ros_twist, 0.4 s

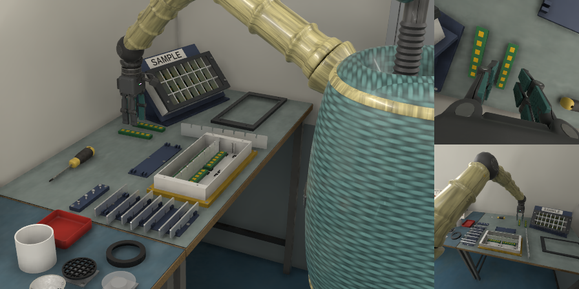R 792 -673 69, -1 0 -100, 19 98 0, 42. Base. Camera 185 1009 790, 17 -89 -42, -98 -20 2

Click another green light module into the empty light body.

twist: {linear: {x: -0.001, y: -0.005, z: -0.086}, angular: {x: 0.01, y: -0.02, z: 0.00}}
gripper: {position: 0.042}
cmd_vel: {linear: {x: 0.000, y: 0.000}, angular: {z: 0.000}}
